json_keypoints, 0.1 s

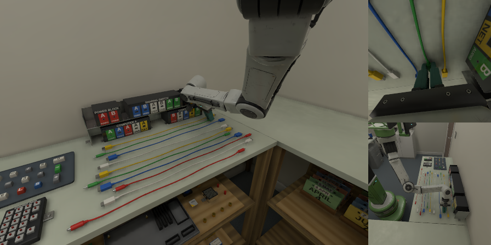R 834 -308 17, 1 -42 -91, 100 2 0, 10. Base. Camera 167 245 419, 78 -44 -45, -51 -86 -3
{"arm": {"points": [833.1, -257.2, 125.5, 818.9, -308.3, 16.8, 849.0, -307.8, 16.8]}, "base": [0.0, 0.0, 0.000]}

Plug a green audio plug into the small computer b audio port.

{"arm": {"points": [833.0, -257.4, 137.1, 824.1, -308.3, 28.4, 844.1, -307.9, 28.4]}, "base": [-0.1, 0.1, 0.000]}
